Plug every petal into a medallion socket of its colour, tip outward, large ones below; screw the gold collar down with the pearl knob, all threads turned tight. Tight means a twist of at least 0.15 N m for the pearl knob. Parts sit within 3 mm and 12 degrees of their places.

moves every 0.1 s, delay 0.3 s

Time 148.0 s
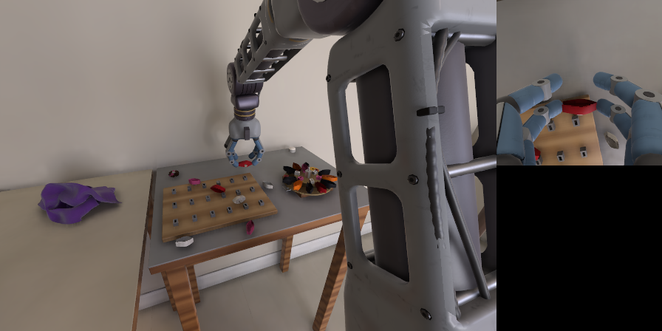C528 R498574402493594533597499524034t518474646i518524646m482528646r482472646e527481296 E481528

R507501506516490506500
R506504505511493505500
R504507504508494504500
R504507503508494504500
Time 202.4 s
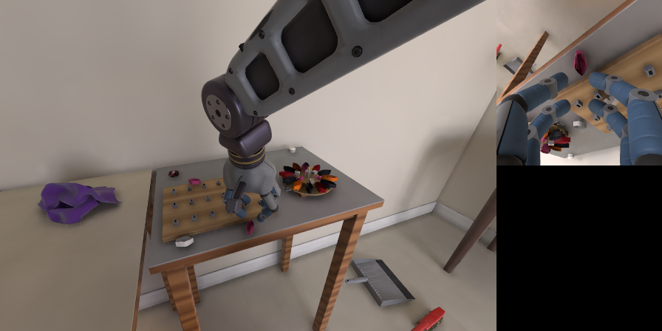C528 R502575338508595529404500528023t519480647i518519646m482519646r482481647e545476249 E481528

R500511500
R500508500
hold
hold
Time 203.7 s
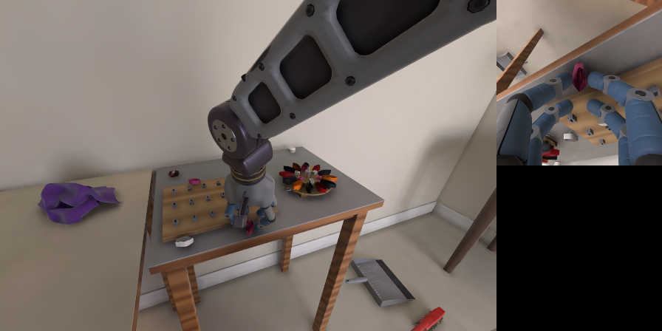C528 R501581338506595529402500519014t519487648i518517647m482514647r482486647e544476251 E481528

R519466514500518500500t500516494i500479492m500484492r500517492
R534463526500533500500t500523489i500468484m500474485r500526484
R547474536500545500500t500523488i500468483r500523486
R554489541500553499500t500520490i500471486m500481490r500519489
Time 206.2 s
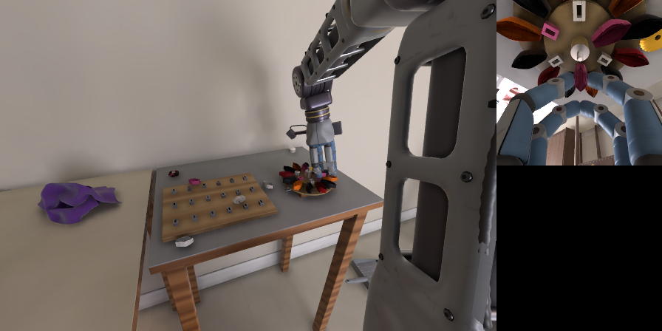C528 R555573376527595486544501590011t519489647i518516647m482506643r482495643e537481296 E481528

hold
Rt500513495i500481492m500489495r500511495
Rt500504498i500493498m500496498r500504498
Rt500499500i500500501m500501500r500499500
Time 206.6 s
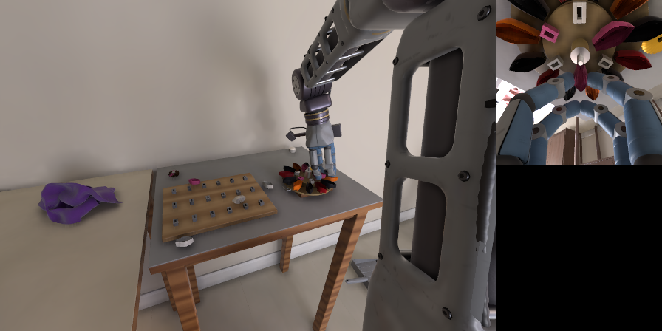C528 R555574376527595486544500590014t519487647i518517647m482507644r482494644e537481296 E481528

Ri500501500
Rm500501500
Rt500499500i500501500r500499500
Rt500497500i500502500m500502500r500498500
R500499500t500494500i500505500m500506501r500493501
R499490500m500508502r500491502
R497481500500497499500t500497499i500501499m500507502r500492502
R489478501500487499500i500498500m500505502r500494502
R478480502499474499500t500501500i500497500m500503501
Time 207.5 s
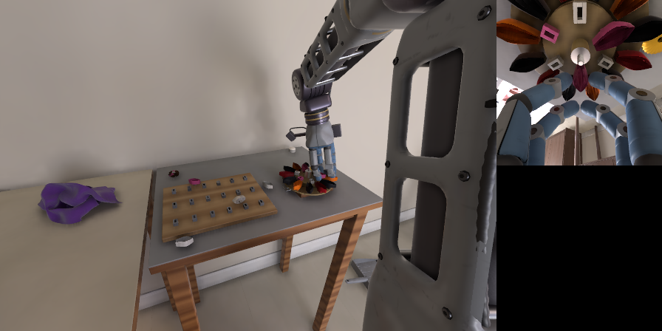C528 R555573376527595486544501590024t519482647i518521647m482513645r482488645e537481296 E481528

R465487503499462498500i500497500
R456495503500453498500r500499500
R452499503501448498500m500501500
R451500503501448498500
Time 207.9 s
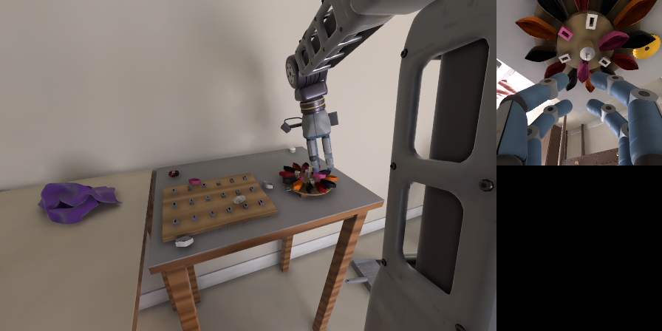C528 R546565377532595496510501599022t519482647i518519647m482517646r482482647e534479289 E481528

R450500503501448498500
R449499502501448499500
R449499501502448499500
R450500500502448499500
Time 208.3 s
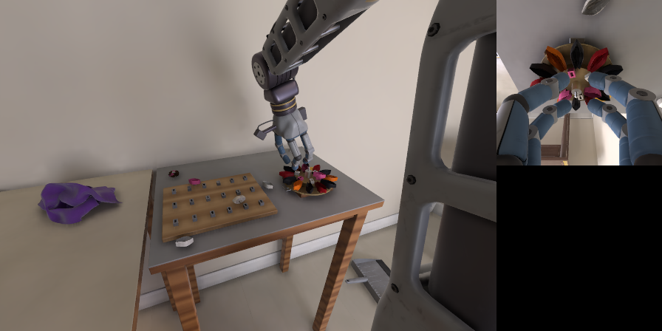C528 R525565380528594521438501578020t519482647i518518647m482518647r482482647e532477280 E481528

R451500500502448500500
R451500499502449500500
R452499499502451501500
R454500498502452501500
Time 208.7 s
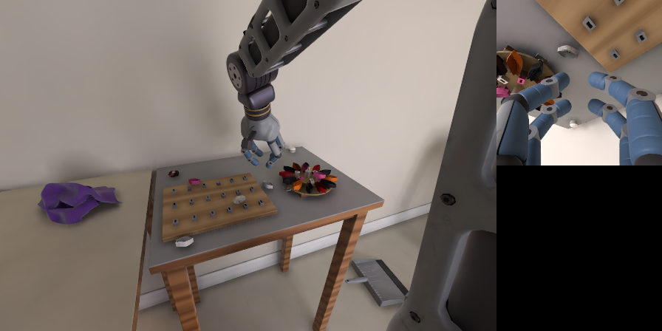C528 R503565380506593537401501513020t519482647i518518647m482518647r482482647e532476274 E481528

R455500498501453501500
R456500498501454502500
R456503498501453502500
R455507497501451502500
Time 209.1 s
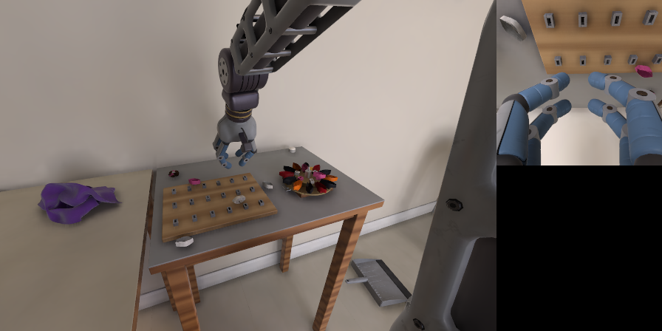C528 R482564380479592534417501445020t519482647i518518647m482518647r482482647e530476276 E481528

R458512497500455502500
R469515498500467502500
R482513499500480502500
R493506500500491501500
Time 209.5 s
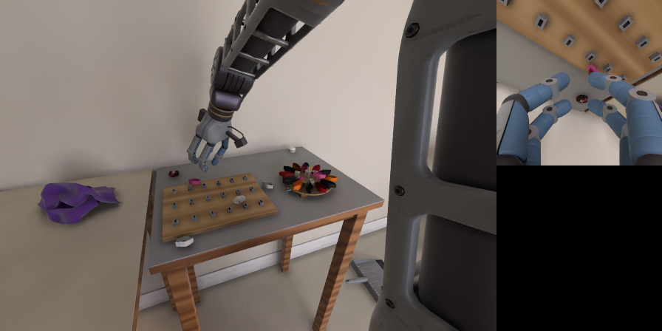C528 R465566378461591516464501407020t519482647i518518647m482518647r482482647e525479288 E481528

hold
hold
R500500500
R499503500t500497500i500503500m500503500r500497500
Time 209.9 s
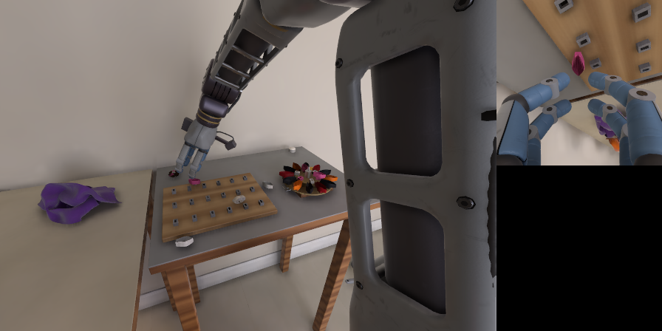C528 R458570378457590505488500401020t519482647i518518647m482518647r482482647e522481294 E481528

R499508501500501500500
R499512501500502500500
R499514501
R499513500500501500500
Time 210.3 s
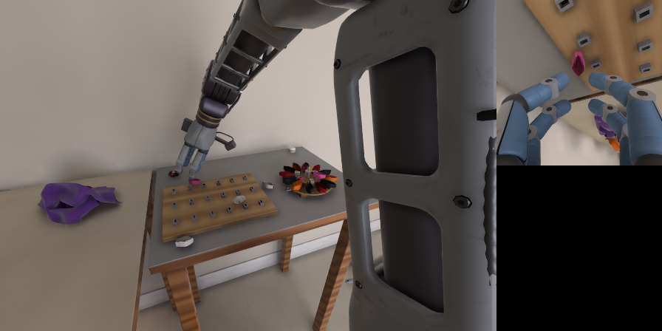C528 R458572378457590506488500401024t519480647i518520647m482520647r482480647e522481294 E481528

R499511500
R499506500
R500503500
hold
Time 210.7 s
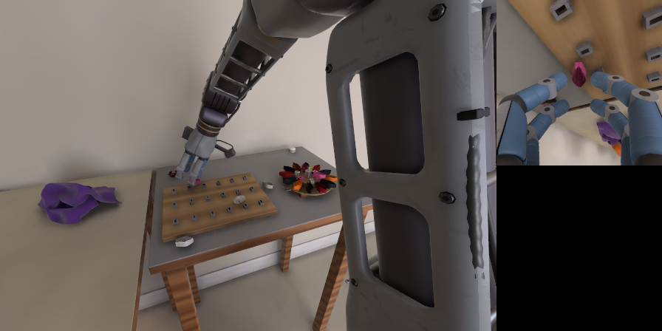C528 R457577378457590506486500401026t519479647i518521647m482521647r482479647e521482296 E481528

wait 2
Rt500504500i500497500m500497500r500503500
Rt500506500i500495500m500495500r500505500
Ri500495500r500505500
Rt500506500i500495500m500495500r500505500
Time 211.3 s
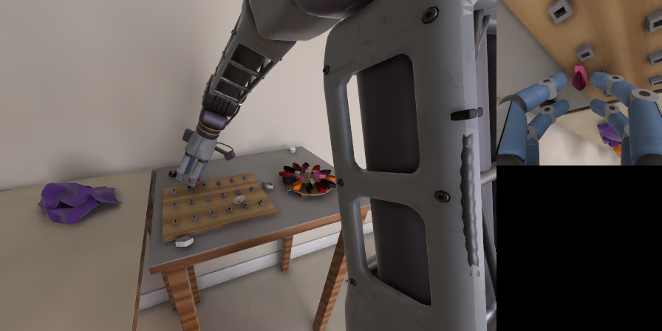C528 R457578378457590506486500401025t519480647i518521647m482521647r482479647e521482296 E481528

Rt500506500i500495500m500495500r500505500
R500498500t500501500i500499500m500495500r500505500
R500490500500501500500m500495500r500505500
R502480500500504500500t500507497i500490496m500493497r500507497
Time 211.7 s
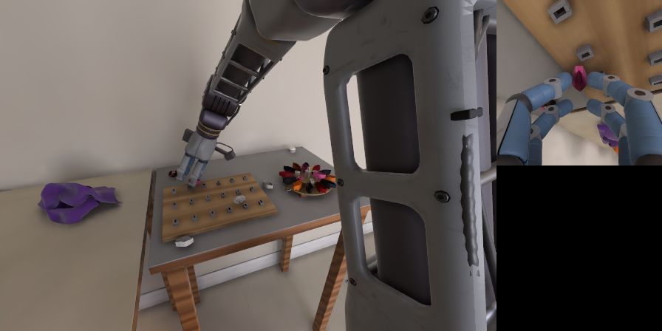C528 R457578378457590506486500401014t519486647i518516647m482515647r482485647e521482296 E481528

R508475501500515500500t500517493i500478490m500483491r500517491
R514476502500528500500t500524488i500469483m500474484r500526484
R519485502500536501500i500469484m500479487r500522487
R521494502500540501500t500521489m500480489r500520489
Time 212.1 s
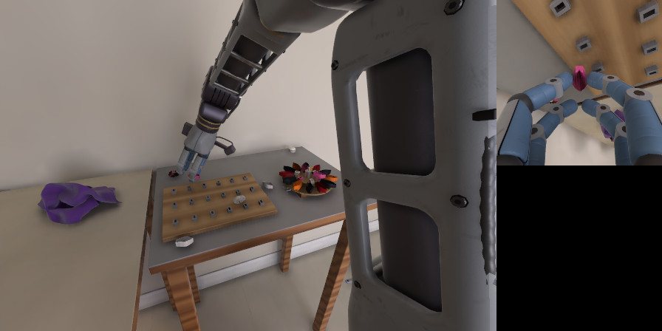C528 R460570378459590513471500404011t519488647i518515646m482506643r482494643e523480292 E481528

R522499502500541500500i500470485m500481490
R521500502500540500500r500519490
R520500502500539501500t500520490
R520500501499539501500
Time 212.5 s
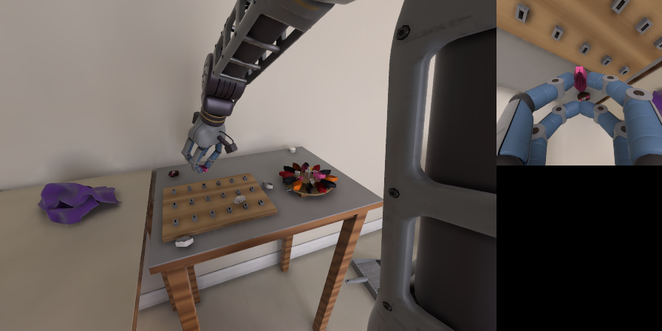C528 R469567380472590534423500436010t519489646i518515646m482505643r482495643e527477281 E481528

R521500500500540500500i500471486m500482490r500518490
R522501500500541500500i500472486
R523500500500543500500t499519490
R525500500499547500500t499519491m500483491
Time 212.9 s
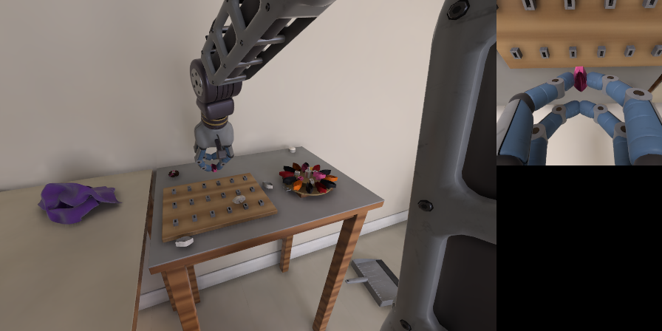C528 R479567380495590544401500488010t519489646i518515646m482505643r482495643e527477278 E481528

R527500500500550501500
R528501499500552501500
R528500498500554500500
R527501498500554500500
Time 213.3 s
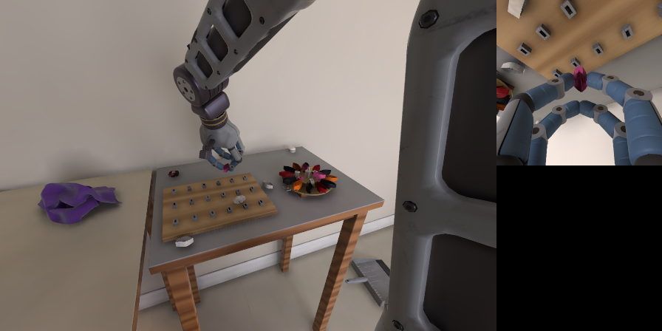C528 R491567380523590537416499555010t518488647i518515646m482505643r482495643e524478281 E481528

R527501498500554500500
R527501498500554500500t501519491i500473487r500517491
R526501497500553500500
R525500497500553500500
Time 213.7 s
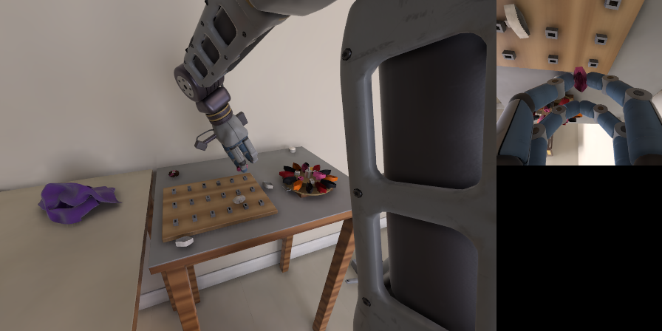C528 R501567378541590513471499596010t518488647i518515646m482505643r482495643e520481292 E481528

R525500498499553500500
R524501498499553500500
R524501498500553500500
R524500499500553500500
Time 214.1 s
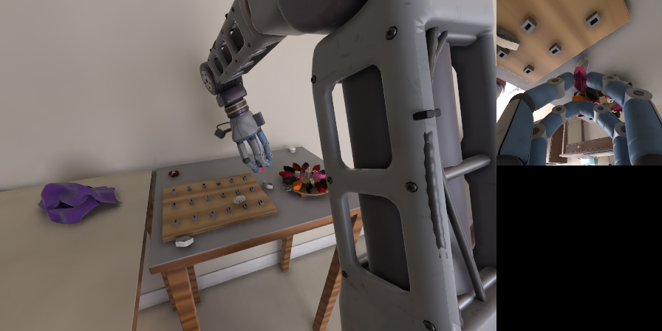C528 R513567376536590476556500583010t519489647i518515646m482505643r482495643e521485304 E481528

R523500500500553500500
R523501500500553500500
R523500500500553500500
R523500501500553500500
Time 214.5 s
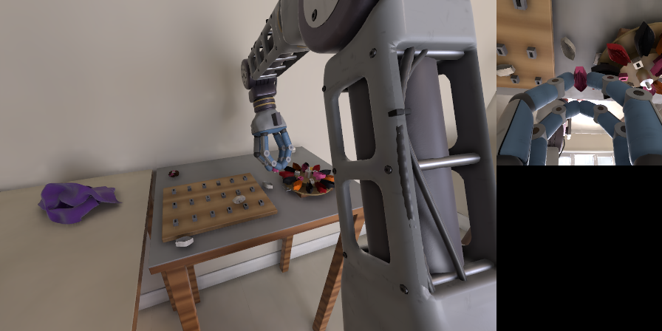C528 R521567375513590458596500528010t519489647i518515646m482505643r482495643e529487311 E481528

R523500502500552500500
R523500503500551500500
R519501502500543500500
R514502502500531500500
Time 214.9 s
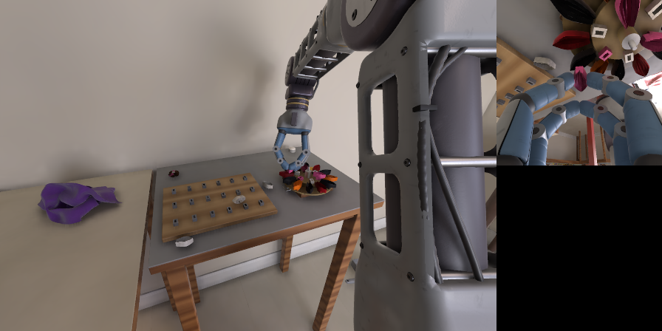C528 R531567375476590463583500444010t519489647i518515646m482505643r482495643e539486308 E481528

R508505501500517500500
R503509500
R500507500
hold
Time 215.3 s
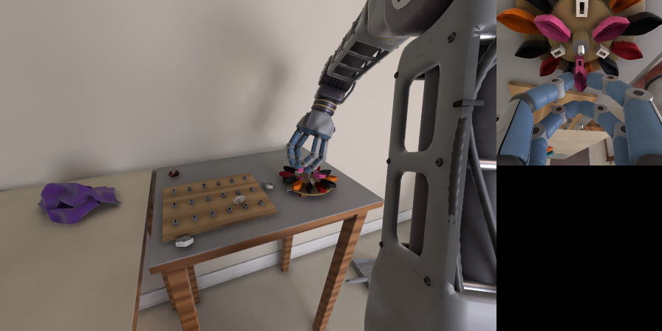C528 R536568376463590475556499417010t519489647i518515646m482505643r482495643e544484303 E481528

hold
R499501500501503500500
R498503501501505500500
R498504500
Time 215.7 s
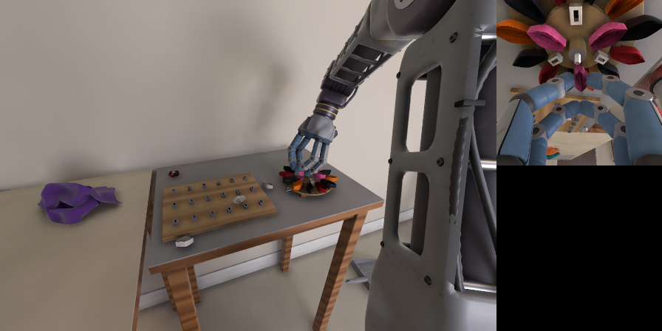C528 R536570376463590475555499417010t519489647i518515646m482505643r482495643e544484303 E481528

R498504500
R499505499
R500506500
R500505500
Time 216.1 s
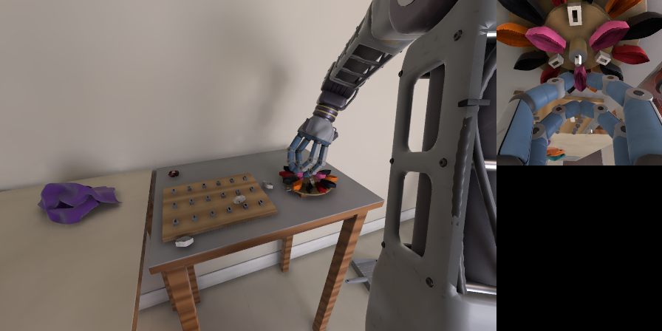C528 R535571376462590477552500414010t519489647i518515646m482505643r482495643e544483303 E481528

hold
R500501500
hold
hold
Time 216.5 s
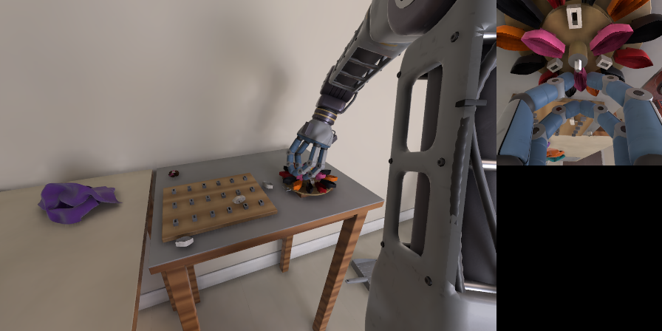C528 R535573376462590477552500414010t519489647i518515646m482505643r482495643e544484303 E481528

hold
Rt500510496i500486495m500491496r500509496
Rt500499500i500499500m500499500r500501500
Ri500501500m500501500r500499500
hold
Rt500500499i500500499m500500499r500500499
Rt500499500i500501500m500501500r500499500
Rt500495500i500504500m500505500r500495500
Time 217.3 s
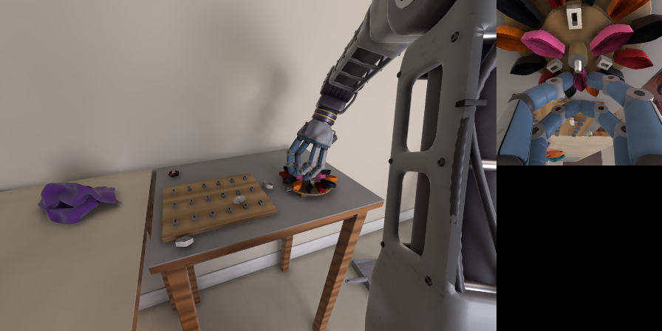C528 R535573376462590477552500414015t519486647i518517647m482507644r482493644e544484303 E481528

R500498500t500494500i500505500m500507502r500492502
R500491500t500496500i500503500m500508502r500492502
R498483500500497499500t500499500i500501500m500506502r500493502
R491484497501486498500i500498500m500504501
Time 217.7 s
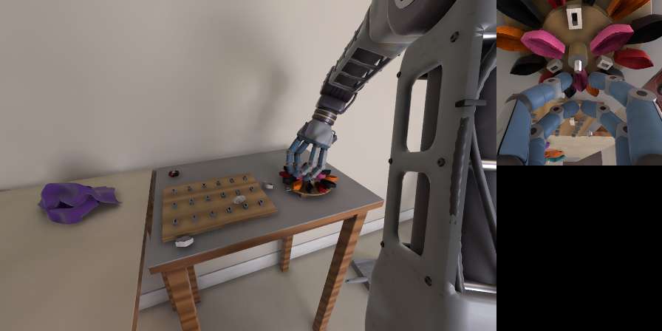C528 R535573376462590477552500414023t519481647i518521647m482512645r482488645e544484303 E481528

R482489493502473498500i500497500m500503501r500497501
R472494489502460497500
R465497486503451497500
R462499484505447498500
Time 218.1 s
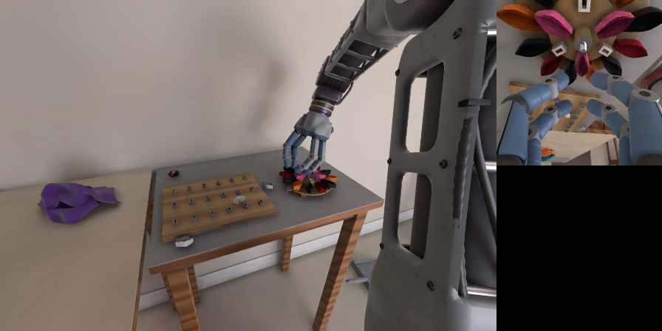C528 R531567375469591472568500427023t519481647i518520647m482517646r482483646e541483302 E481528

R462499481505447499500
R462499478505447500500
R463498476506447501500
R464498474506447502500
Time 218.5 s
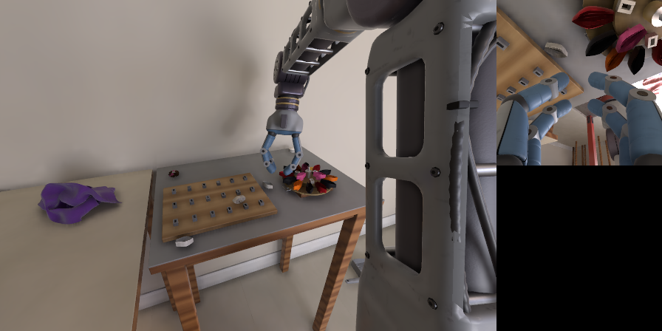C528 R515566367501594466600500503021t519481647i518518646m482518646r482482647e531482299 E481528

R465499473504447503500
R466499471503446504500
R468498470503446505500
R470498469502447505500
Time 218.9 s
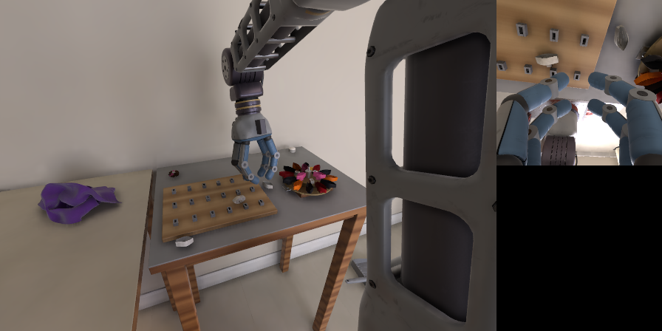C528 R500566356519596482568500573021t519481647i518518646m482518646r482482647e526479287 E481528

R472499469501447506500
R475499469499447506500
R477498470498447506500
R478499471498447505500
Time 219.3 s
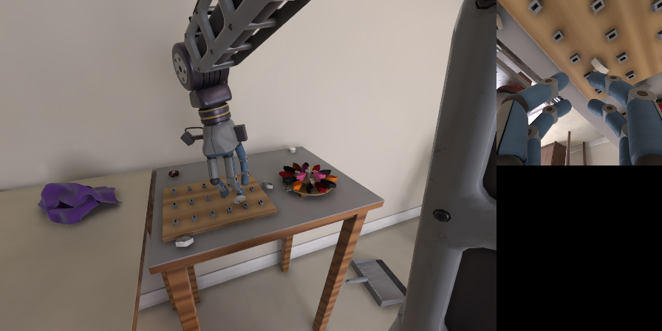C528 R489566345519598499504500600021t519481647i518518646m482518646r482482647e529476272 E481528

R480499472497447505500
R481500473495446504500
R482502475495446503500
R482513478495447502500
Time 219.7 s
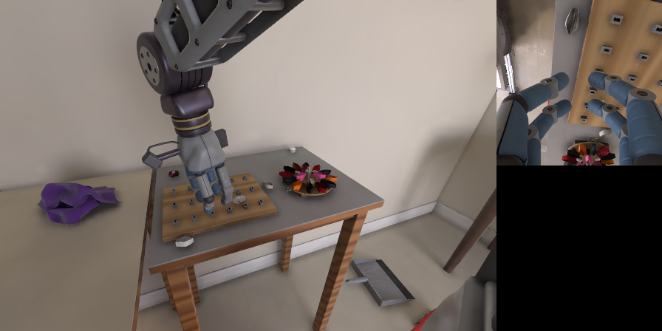C528 R478565332507599508425500566021t519481647i518518646m482518646r482482647e536475263 E481528

R483523480495450501500
R487525485495460500500
R492519490497473500500
R496511496499486500500
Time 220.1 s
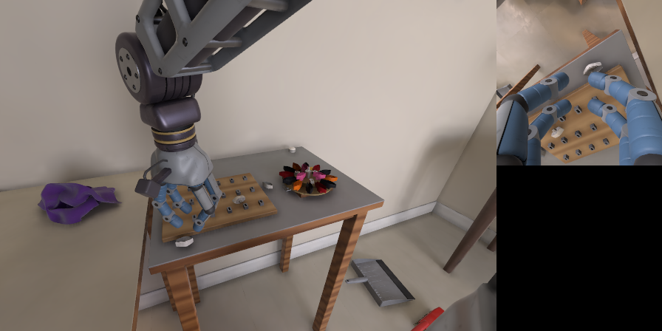C528 R470572322500600502400500497021t519481647i518518646m482518646r482482647e536475262 E481528

R499504499
hold
R500500500
Rt500499500i500502500m500502500r500498500
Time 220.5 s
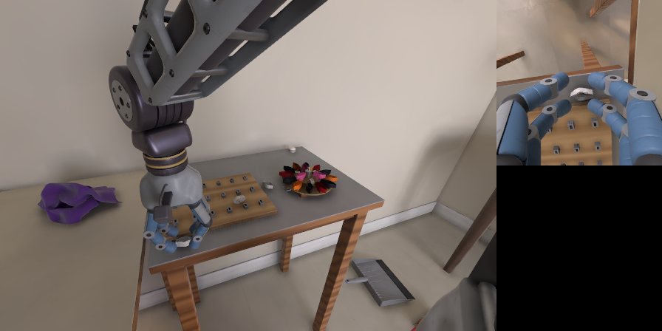C528 R469576321500600501402500479021t519481647i518518646m482518646r482482647e534475264 E481528

R500501500t500495500i500505500m500506500r500494500
R500503500500499500500t500492500i500508500m500509500r500491500
R499504500t500490500i500510500m500510500r500490500
R499504500500499500500
R500504500500499500500
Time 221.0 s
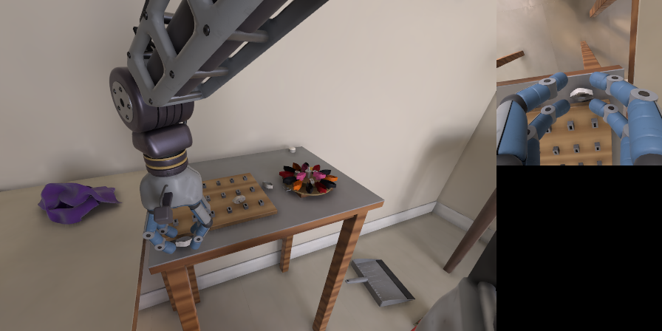C528 R469576321500600501402500479029t519477647i518522647m482523647r482477647e534475264 E481528

R500506500500499500500
R500510500500499500500
R499512499500499500500
R500511499
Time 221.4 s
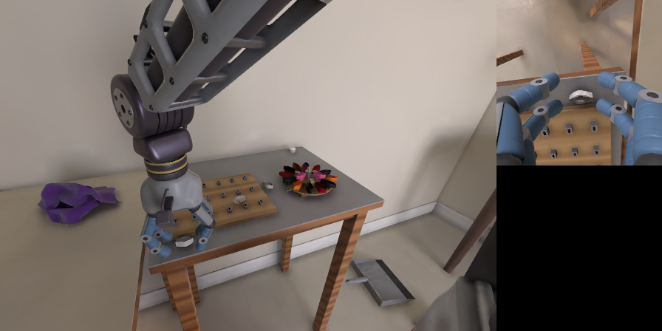C528 R468579321500600500403500477044t519470647i518530647m482530647r482470647e533475265 E481528

R500508500500499500500
hold
R500501500
hold
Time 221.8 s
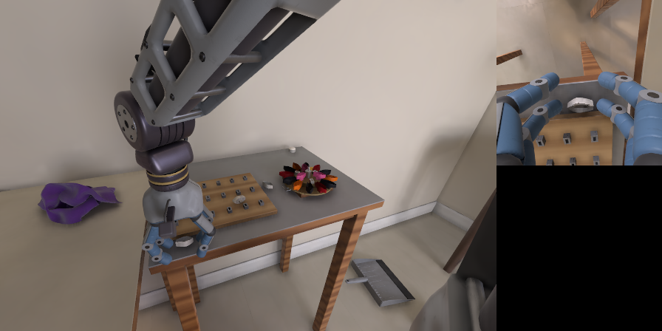C528 R468583320500600500403500476044t519470647i518530647m482530647r482470647e531475266 E481528

hold
Rt500502500i500498500m500498500r500502500
Rt500506500i500495500m500495500r500505500
Rr500505500
Rt500506500i500495500m500495500r500505500
Rt500504500i500495500m500495500r500505500
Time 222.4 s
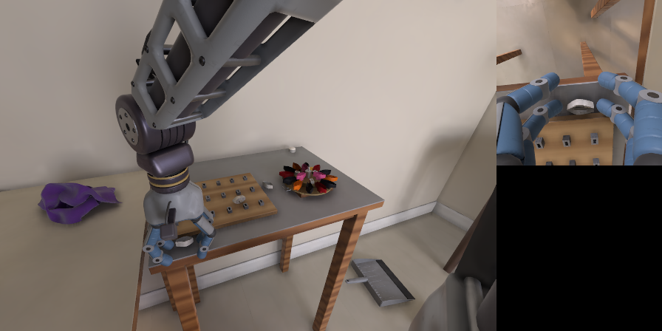C528 R468583320500600500403500476038t519474647i518527647m482527647r482473647e531475266 E481528

Rt500503499i500496499m500496499r500504499
Rt500503499i500495499m500495499r500505499
R500499500i500497499
R500491501
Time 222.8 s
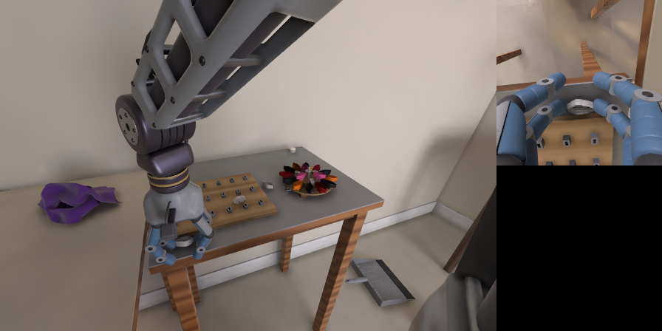C528 R468583320500600500403500476027t519479646i518522646m482524647r482476647e531475266 E481528

R502483504
R509480514
R517483527
R525490542500501499500
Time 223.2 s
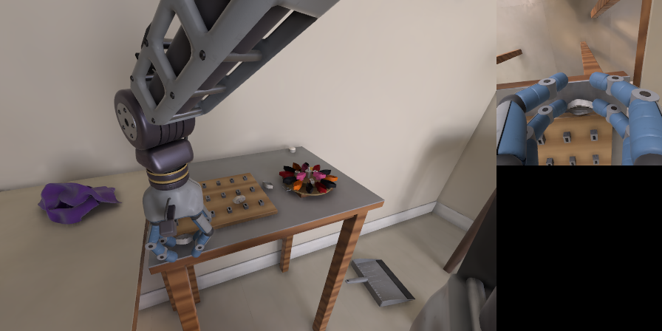C528 R469579321500600500403500476023t519480646i518520646m482523646r482477647e533475265 E481528

R531497552
R534500556
R534500556501501500500
R534500556
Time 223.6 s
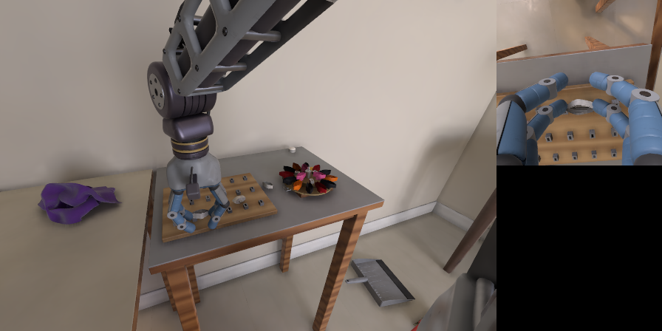C528 R480575340500600500403500477023t519480646i518520646m482523646r482477647e532475268 E481528

R534500557
R534501557
R534501557501501499500
R534501556
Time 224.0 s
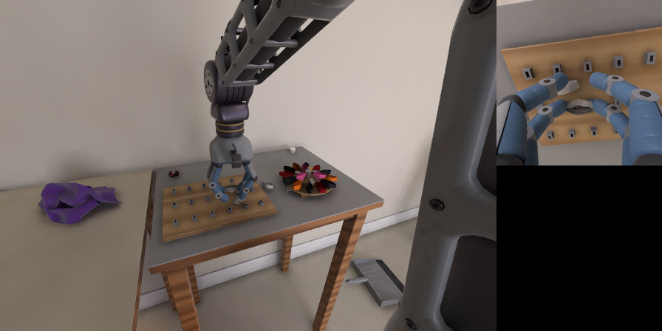C528 R493574361499600500403499478023t519480646i518520646m482523646r482477647e529477280 E481528

R532502555
R528509547
R522516537500501499500
R513518522
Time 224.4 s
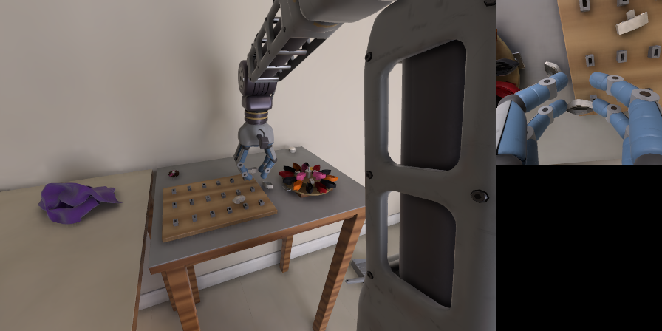C528 R509575387500600500402500479023t519480646i518520646m482523646r482477647e528482297 E481528

R505516509501500500500
R501510501
R499507500
hold
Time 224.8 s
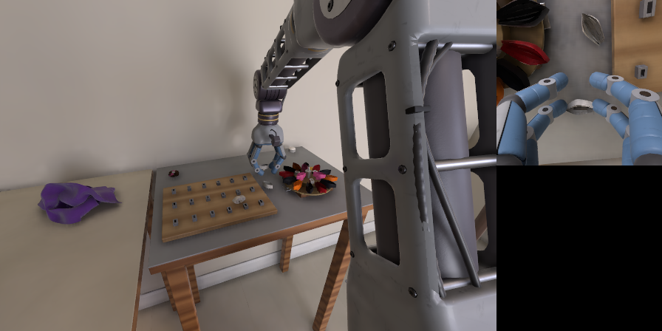C528 R514582395500600500402500479023t519480646i518520646m482523646r482477647e529486308 E481528

R500501500
Rm500496499
hold
hold
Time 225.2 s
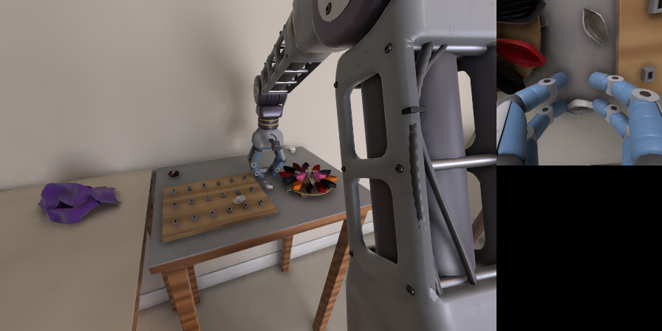C528 R514583395500600501402500479023t519480646i518520646m482523646r482477647e529486308 E481528

Rt500498500i500502500m500499499r500502499
Rt500493501i500507501m500503500r500497500
Rt500490501i500510501m500506500r500494500
Rm500506500r500493500
Rr500495500
R500498500r500498500
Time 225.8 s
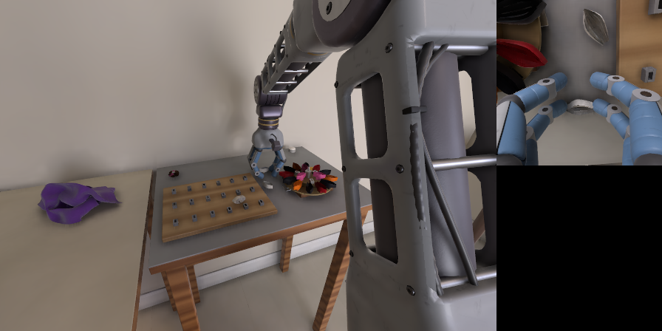C528 R514583395500600501402500479031t519476646i518523646m482525646r482476646e529486308 E481528

R500489500
R500480500500502500500
R501478502501512500500
R503481504502524500500
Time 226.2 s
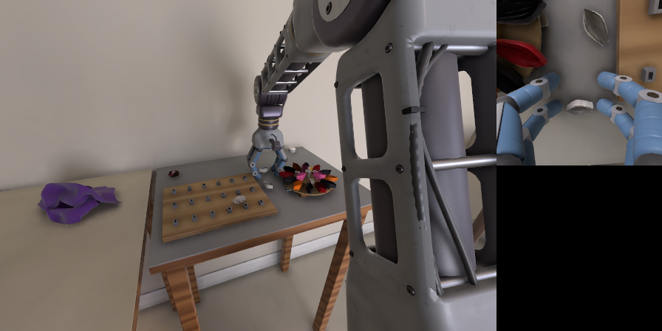C528 R514582395500600501402500479043t519470647i518529646m482530646r482470647e529486307 E481528

R505489506503538500500
R505496508505548500500
R505499508505553499500
R504499506504554498500
